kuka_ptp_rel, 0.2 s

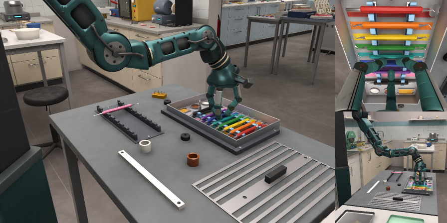R joints 50 27 71 -15 -61 -155, 392 -409 33, 0 0 -100, -32 95 0, 25, tips 0 -20 153, 19 11 153, -18 10 152. Torso joints 819. Base. Camera -418 -412 402, 89 19 -42, 20 -98 -2

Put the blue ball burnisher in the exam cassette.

PTP_REL {A1 0.04, A2 -0.05, A3 1.34, A4 0.22, A5 -1.23, A6 -0.43}
GRIP(26.7)
SET_thumb({thumb_x 0.0, thumb_y 1.2, thumb_z 0.3})
SET_index({index_x -1.8, index_y -0.9, index_z -0.5})
